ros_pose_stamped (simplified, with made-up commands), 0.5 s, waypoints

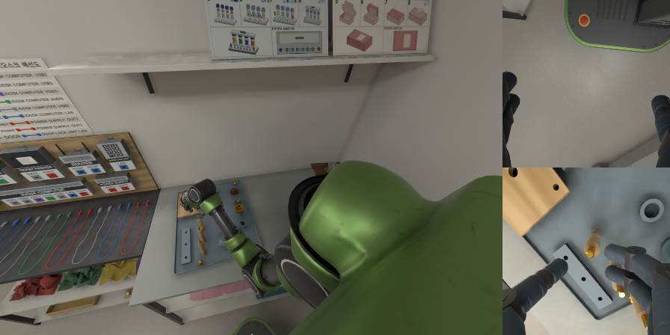R 601 -222 934, 16 -6 -99, -89 -44 -12, 36, tips 0 -27 146, 12 26 147, -12 26 147. L 74 221 742, 12 0 -99, -99 0 -12, 126, tips 0 75 145, 12 -74 147, -12 -74 147. Base. Head -47 41. Camera 89 -62 1616, 52 -55 -65, -73 -68 0
right_pose: {position: {x: 0.6007, y: -0.2222, z: 0.9336}, orientation: {x: -0.846, y: 0.527, z: -0.083, w: 0.018}}
right_gripper: {position: 0.0357}
right_thumb: {thumb_x: 0.0000, thumb_y: -0.0270, thumb_z: 0.1459}
right_index: {index_x: 0.0115, index_y: 0.0258, index_z: 0.1467}
right_middle: {middle_x: -0.0115, middle_y: 0.0258, middle_z: 0.1466}
left_pose: {position: {x: 0.0740, y: 0.2208, z: 0.7422}, orientation: {x: -0.704, y: 0.707, z: -0.044, w: 0.045}}
left_gripper: {position: 0.1261}
left_thumb: {thumb_x: 0.0000, thumb_y: 0.0752, thumb_z: 0.1454}
left_index: {index_x: 0.0115, index_y: -0.0741, index_z: 0.1465}
left_middle: {middle_x: -0.0115, middle_y: -0.0741, middle_z: 0.1465}
base: {forward: 0.0000, left: 0.0000, turn_left: 0.000}
head: {pan: -0.817, tilt: 0.710}

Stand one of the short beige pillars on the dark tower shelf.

right_pose: {position: {x: 0.6016, y: -0.2229, z: 0.8547}, orientation: {x: -0.846, y: 0.527, z: -0.083, w: 0.018}}
right_gripper: {position: 0.0355}
right_thumb: {thumb_x: 0.0000, thumb_y: -0.0271, thumb_z: 0.1458}
right_index: {index_x: 0.0115, index_y: 0.0263, index_z: 0.1469}
right_middle: {middle_x: -0.0115, middle_y: 0.0263, middle_z: 0.1467}
left_pose: {position: {x: 0.0739, y: 0.2207, z: 0.7422}, orientation: {x: -0.704, y: 0.707, z: -0.044, w: 0.044}}
base: {forward: -0.0001, left: 0.0002, turn_left: 0.000}
